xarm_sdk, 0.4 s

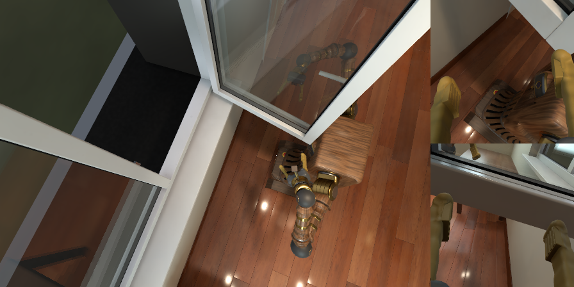R 361 -133 1073, 5 100 -7, 100 -5 -2, 100. L 253 200 1079, 34 -74 -57, -62 -64 46, 100. Camera 401 493 2179, 20 -23 -95, -93 -36 -11
right.set_servo_cartesian([360.6, -132.8, 1072.7, -160.9, -85.9, 67.9])
right.set_gripper_position(850)
left.set_servo_cartesian([252.7, 200.3, 1078.7, 141.2, -42.6, -15.4])
left.set_gripper_position(848)

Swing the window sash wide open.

finish()
